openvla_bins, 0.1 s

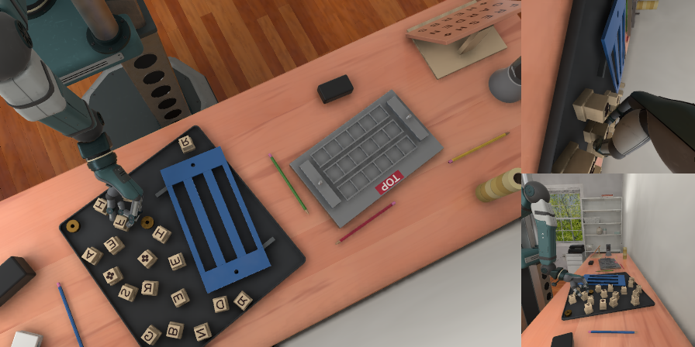R -327 108 1069, -26 88 40, 93 34 -13, 15, tips 15 25 124, 16 67 125, 6 44 74. Base. Camera 1849, 0 -24 -97

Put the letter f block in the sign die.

128 128 128 128 128 128 25 128 129 128 128 128 128 128 128 128 128 128 128
